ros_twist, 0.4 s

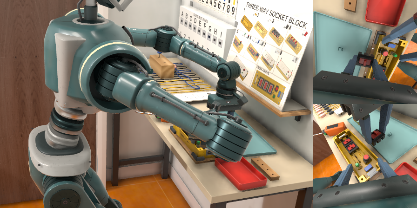R 408 -54 57, 35 64 -69, 88 -47 0, 73. L 489 -5 79, -1 0 -100, -100 0 1, 43. Base. Camera -215 -1203 732, 33 86 -39, 94 -33 6

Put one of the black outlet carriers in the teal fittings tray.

right_twist: {linear: {x: 0.000, y: 0.000, z: 0.000}, angular: {x: 0.00, y: 0.00, z: 0.00}}
right_gripper: {position: 0.073}
left_twist: {linear: {x: 0.089, y: -0.015, z: -0.064}, angular: {x: 0.00, y: 0.00, z: 0.00}}
left_gripper: {position: 0.031}
cmd_vel: {linear: {x: 0.000, y: 0.000}, angular: {z: 0.000}}
